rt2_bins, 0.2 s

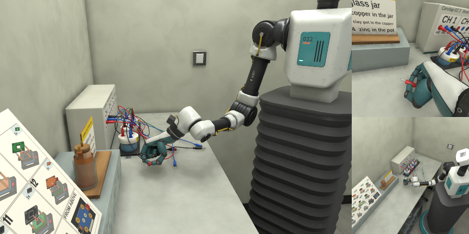R 474 -368 43, 46 14 -88, 29 -96 0, 0, tips 19 35 106, 19 55 108, 6 45 62, -10 43 56, -22 42 51. Base. Camera 1002 259 512, -69 -65 -33, -69 73 0

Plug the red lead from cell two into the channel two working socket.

0 128 128 128 128 128 128 255 128 128 128 128 129 128 128 128 128 128 128 128 128 128 128 128 128 128
